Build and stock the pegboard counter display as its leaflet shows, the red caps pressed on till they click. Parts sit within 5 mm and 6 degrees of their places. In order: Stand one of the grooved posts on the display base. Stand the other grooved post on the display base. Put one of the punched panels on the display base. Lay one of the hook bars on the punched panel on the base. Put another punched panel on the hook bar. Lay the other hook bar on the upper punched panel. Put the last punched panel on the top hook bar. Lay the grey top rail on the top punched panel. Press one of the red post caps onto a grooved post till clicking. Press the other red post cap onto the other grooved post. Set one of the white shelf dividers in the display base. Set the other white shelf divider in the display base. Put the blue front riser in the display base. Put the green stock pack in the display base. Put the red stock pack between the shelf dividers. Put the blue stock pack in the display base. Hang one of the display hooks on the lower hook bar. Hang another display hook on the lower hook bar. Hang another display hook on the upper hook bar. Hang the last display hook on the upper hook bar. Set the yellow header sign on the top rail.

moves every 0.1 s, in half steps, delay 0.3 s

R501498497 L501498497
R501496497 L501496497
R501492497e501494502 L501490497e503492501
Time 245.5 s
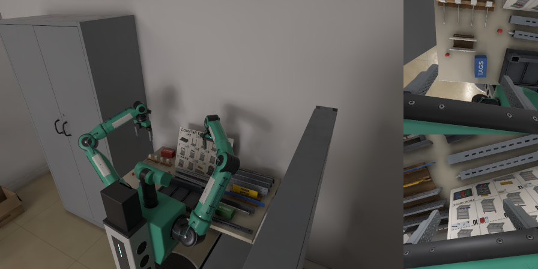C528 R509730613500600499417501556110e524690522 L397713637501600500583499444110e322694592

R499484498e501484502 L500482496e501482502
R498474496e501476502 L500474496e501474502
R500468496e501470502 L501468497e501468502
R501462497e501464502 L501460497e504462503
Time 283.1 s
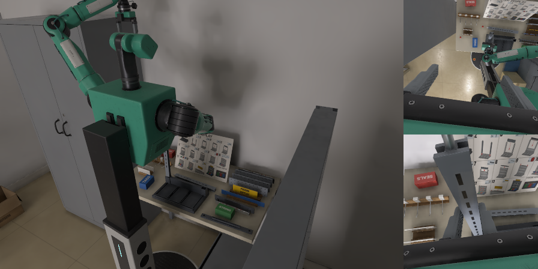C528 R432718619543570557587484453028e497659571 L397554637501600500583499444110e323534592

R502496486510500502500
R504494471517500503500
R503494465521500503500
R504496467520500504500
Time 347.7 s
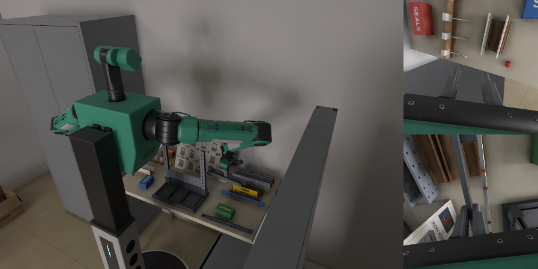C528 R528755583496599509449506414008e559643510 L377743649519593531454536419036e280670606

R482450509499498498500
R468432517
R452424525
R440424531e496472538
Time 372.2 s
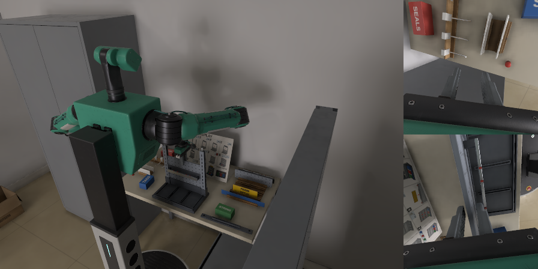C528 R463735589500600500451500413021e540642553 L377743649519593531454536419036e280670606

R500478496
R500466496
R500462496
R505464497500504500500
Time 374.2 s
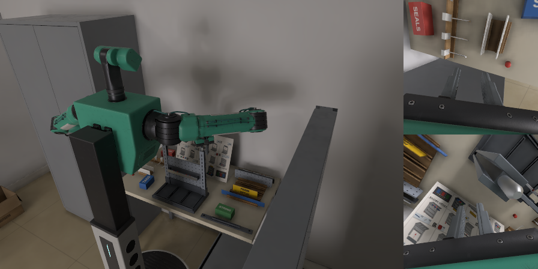C528 R495721592499600507406502467021e556634524 L377743649519593531454536419036e280670606

R540504505506536504500
R539504503506536504500
R539506503506534504500
R538508506506534504500
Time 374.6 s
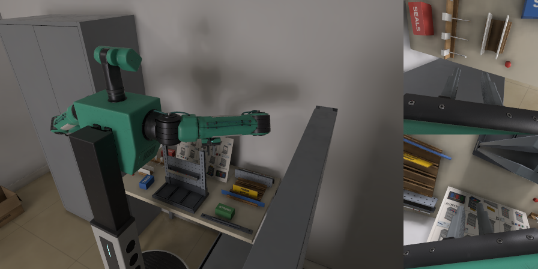C528 R506723593499599512400500498021e558634517 L377743649519593531454536419036e280670606

R538508506506536504500
R538510506506536504500
R538510504507536505500e502502486
R537510507507536505500
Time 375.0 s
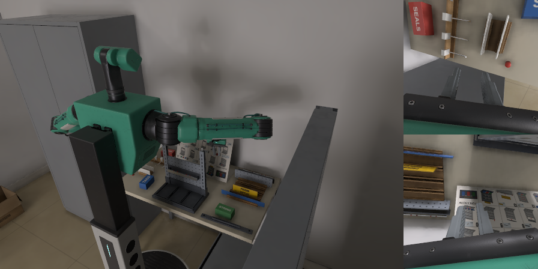C528 R515724595500599516403496524021e559636511 L377743649519593531454536419036e280670606

R537510507506536504500
R538512506506536504500
R538512506507534505500
R539514508507534505500
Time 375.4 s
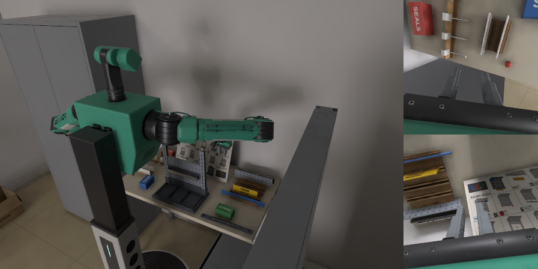C528 R522726596501598520412492547021e560637507 L377743649519593531454536419036e280670606

R538516506505536506500
R539514508507536505500
R542516509507536505500
R542516509505534506500
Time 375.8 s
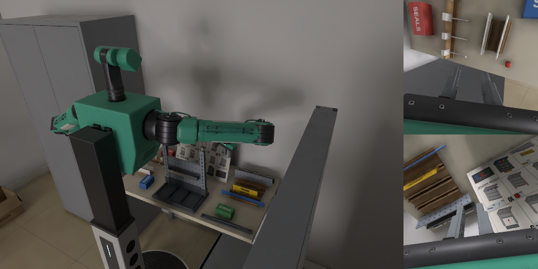C528 R532730598504597524431485571021e560640505 L377743649519593531454536419036e280670606

R542516509505534506500e498508505
R544518508505536506500e497510508
R545520510507536505500e496514506
R545522510507536505500e496512511
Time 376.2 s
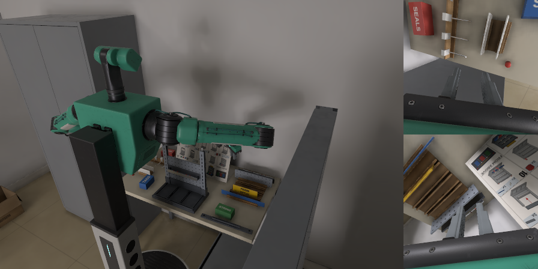C528 R541734600506596527453479586021e560643503 L377743649519593531454536419036e280670606

R545522510505534506500e495516513
R545522511505534506500e494518512
R547524511505536506500
R547526511505536506500
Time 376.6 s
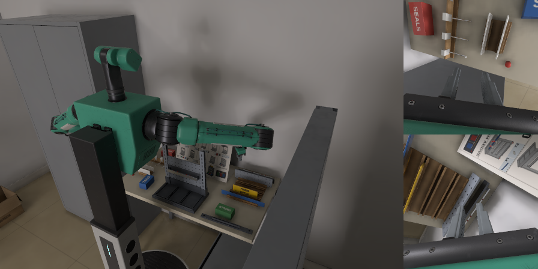C528 R551739603509595529479474594021e559645504 L377743649519593531454536419036e280670606

R547528511505536506500
R548532512506536508500
R551536513506534508500
R547542515503534507500
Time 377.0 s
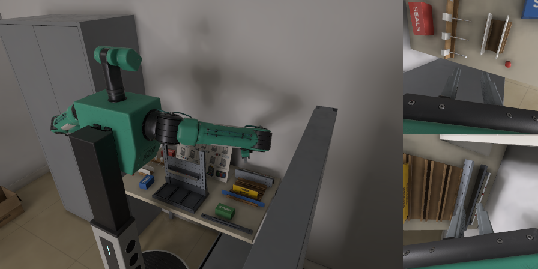C528 R562745606512595529507470595021e558649507 L377743649519593531454536419036e280670606

R545546516503532505500
R538548515503528505500e478532546
R525540510504518503500
R512528506503508501500
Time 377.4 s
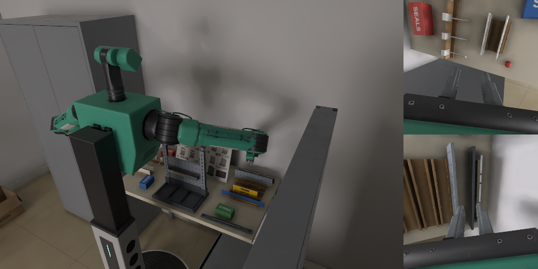C528 R571752609514595529530468590021e555655512 L377743649519593531454536419036e280670606

R504512503
hold
hold
hold
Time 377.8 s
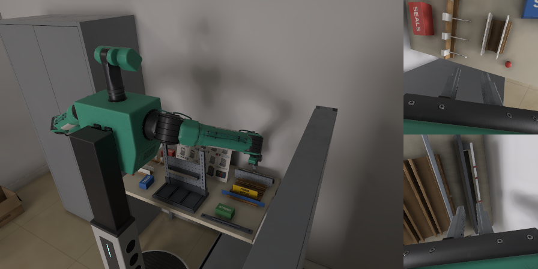C528 R579762612515595528547468582021e551661519 L377743649519593531454536419036e280670606

hold
hold
R497498499
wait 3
R503512501
